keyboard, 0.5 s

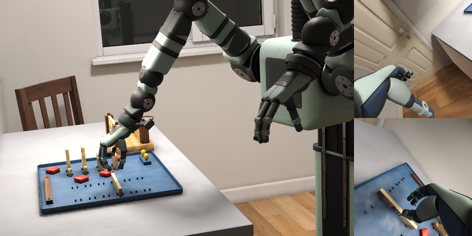R -207 482 1582, 0 100 -1, -97 0 -25, 20, tips 12 23 105, 20 56 105, 5 56 105, -8 34 56. L 178 288 1103, 0 100 0, 86 0 50, 81, tips 13 10 103, 18 -89 104, 3 -89 105, -11 -90 102. Base. Camera 554, -1 22 98, 100 7 0

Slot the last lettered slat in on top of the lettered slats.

R> d1 f9 s2
